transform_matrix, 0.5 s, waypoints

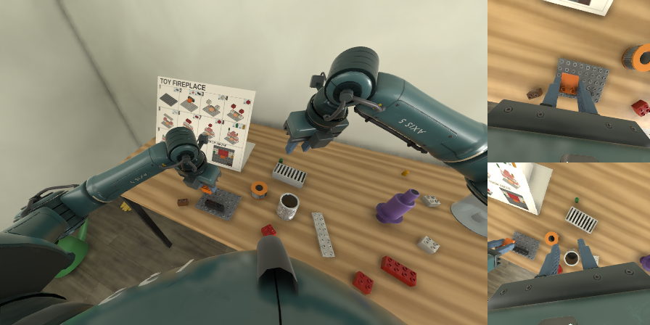R 459 -80 221, 35 13 -93, 34 -94 0, 35. L 413 170 70, 22 -5 -97, -26 -97 -1, 31. Base. Camera 110 11 500, 70 10 -71, 14 -99 0
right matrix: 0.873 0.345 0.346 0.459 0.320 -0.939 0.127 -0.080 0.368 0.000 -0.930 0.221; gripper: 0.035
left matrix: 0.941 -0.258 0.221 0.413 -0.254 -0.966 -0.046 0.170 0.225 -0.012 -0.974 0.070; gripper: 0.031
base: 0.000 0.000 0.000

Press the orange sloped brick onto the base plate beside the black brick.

right matrix: 0.873 0.345 0.346 0.459 0.320 -0.939 0.128 -0.080 0.368 -0.001 -0.930 0.220
left matrix: 0.947 -0.258 0.192 0.401 -0.253 -0.966 -0.054 0.140 0.199 0.002 -0.980 0.056; gripper: 0.000
